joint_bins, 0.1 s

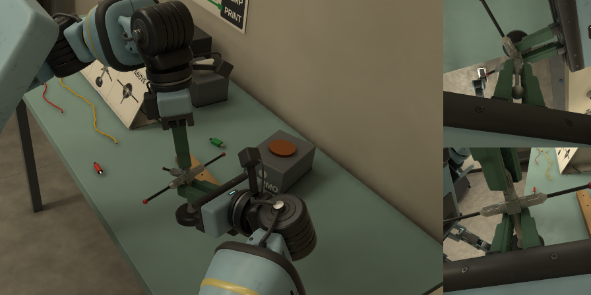R joints 122 32 -76 74 -24 78 -73, 533 -43 228, -41 87 -28, 90 43 1, 12. L joints 146 8 -75 72 -74 98 -122, 525 -30 283, 12 -23 -97, -21 -96 20, 13. Torso joints 330. Base. Camera 326 -667 779, 31 75 -58, 94 -33 8

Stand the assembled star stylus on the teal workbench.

128 128 128 128 128 128 128 0 126 127 132 128 125 130 84 1 128 128 128 128
